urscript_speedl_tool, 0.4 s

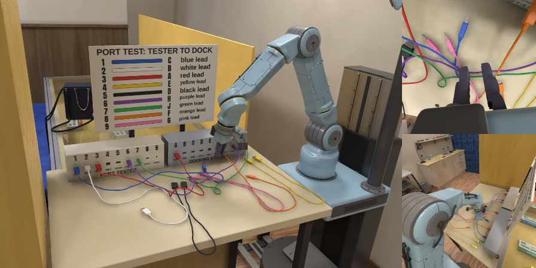R 83 513 1097, -17 98 12, 59 0 80, 18. Base. Camera 599, 2 38 93, 100 -5 0

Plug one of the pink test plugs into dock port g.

speedl(in_tool([-0.041, -0.084, 0.003, 0.09, 0.01, -0.44]), a=5)
rq_move(191)
set_base([0.000, 0.000, 0.000])
